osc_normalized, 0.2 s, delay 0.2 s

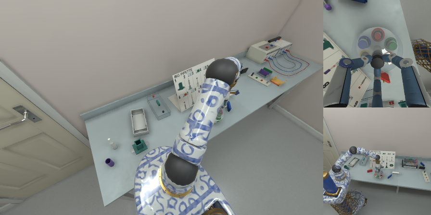R 276 -502 933, -1 -1 -100, -51 86 -1, 26, tips 0 -21 145, 19 10 146, -18 11 145. Base. Camera 4 111 1596, 53 -32 -78, -52 -86 0

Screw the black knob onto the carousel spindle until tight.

[-0.004, 0.002, 0.002, 0.010, -0.006, 0.217, 0.56, 0.000, -0.011, 0.001, 0.006, 0.009, 0.000, -0.014, 0.004, 0.001, 0.000, 0.000, 0.000]
